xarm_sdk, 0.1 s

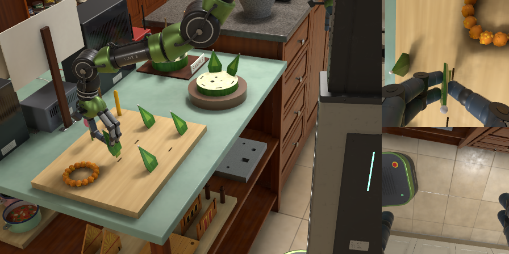R 563 71 188, 0 0 -100, 100 0 0, 126, tips 0 -75 146, 12 74 147, -12 74 147. L -4 705 85, -25 -46 -85, 20 84 -51, 3, tips 0 10 144, 12 -10 146, -12 -10 145. Base. Camera -1114 174 896, 81 21 -55, 20 -98 -7
right.set_servo_cartesian([562.9, 71.0, 188.3, -179.9, 0.1, 90.0])
right.set_gripper_position(850)
right.move_thumb(0.0, -74.8, 145.6)
right.move_index(11.5, 73.6, 146.7)
right.move_middle(-11.5, 73.6, 146.7)
left.set_servo_cartesian([-4.5, 704.5, 85.5, -149.3, -6.9, 162.4])
left.set_gripper_position(20)
left.move_thumb(0.0, 9.9, 143.6)
left.move_index(11.5, -9.9, 145.9)
left.move_middle(-11.5, -10.5, 145.2)
base.move(0.0, 0.0, 0.0)

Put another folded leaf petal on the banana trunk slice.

right.set_servo_cartesian([563.1, 70.9, 188.2, -179.9, 0.1, 90.0])
left.set_servo_cartesian([0.4, 701.2, 92.4, -149.2, -6.9, 161.9])
left.set_gripper_position(0)
left.move_thumb(0.0, 1.9, 140.1)
left.move_index(11.5, -1.3, 142.6)
left.move_middle(-11.5, -3.9, 142.5)
